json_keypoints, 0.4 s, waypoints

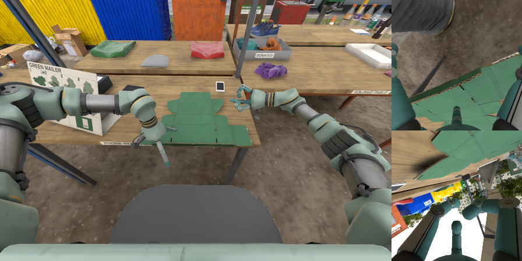R 683 -189 929, 38 87 -31, -47 48 74, 9, tips 0 0 147, 16 10 108, -17 9 108. L 452 153 850, -6 -10 -99, 6 99 -11, 142, tips 0 109 127, 93 -53 131, -92 -53 133. Base. Head 0 50. Camera 104 -1 1383, 64 0 -77, 0 -100 0
{"right": {"points": [636.7, -293.5, 966.8, 689.5, -196.2, 918.1, 675.7, -182.2, 940.0], "thumb": [0.0, 0.1, 146.9], "index": [16.2, 9.9, 107.9], "middle": [-16.5, 9.4, 108.3]}, "left": {"points": [458.5, 165.8, 969.5, 456.8, 233.6, 841.6, 446.4, 72.8, 859.1], "thumb": [0.0, 108.6, 127.2], "index": [93.0, -53.4, 130.6], "middle": [-92.4, -53.4, 132.5]}, "base": [0.0, 0.0, 0.000], "head": [0.001, 0.872]}

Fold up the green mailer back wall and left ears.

{"right": {"points": [648.0, -291.6, 922.7, 727.3, -202.0, 905.2, 721.9, -196.5, 933.6], "index": [16.2, 9.9, 107.8], "middle": [-16.6, 9.4, 108.2]}, "left": {"points": [459.3, 164.6, 918.2, 457.4, 232.4, 790.2, 447.0, 71.6, 808.0], "thumb": [0.0, 109.9, 126.1], "index": [94.9, -54.5, 129.0], "middle": [-96.2, -55.6, 127.5]}}
